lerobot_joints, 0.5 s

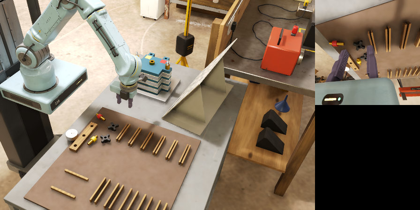R joints -6 35 -16 101 -2 55 62, 571 -44 126, -1 0 -100, 100 -3 -1, 41. Torso joints 541. Base. Camera 1027 -869 962, -28 69 -66, 91 40 4
{"j1.pos": -6.0, "j2.pos": 34.6, "j3.pos": -15.6, "j4.pos": 100.9, "j5.pos": -2.1, "j6.pos": 54.6, "j7.pos": 61.8, "grip.pos": 58, "t1.pos": 540.8, "forward.pos": 0.0, "left.pos": 0.0, "turn_left.pos": 0.0}

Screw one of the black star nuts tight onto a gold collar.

{"j1.pos": 2.3, "j2.pos": 37.1, "j3.pos": -12.4, "j4.pos": 108.1, "j5.pos": 1.8, "j6.pos": 42.1, "j7.pos": 53.7, "grip.pos": 58, "t1.pos": 540.7, "forward.pos": 0.0, "left.pos": 0.1, "turn_left.pos": 0.0}
